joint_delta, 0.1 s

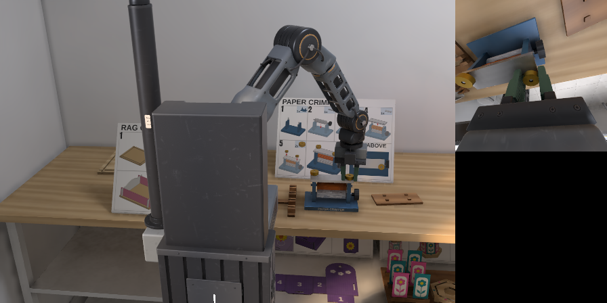R joints 45 37 108 0 35 140, 369 -314 112, 0 0 -100, -9 -100 0, 26. Torso joints 563. Base. Camera -1131 -235 799, 91 19 -37, 19 -98 -4

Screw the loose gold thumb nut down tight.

R500501495499508576515
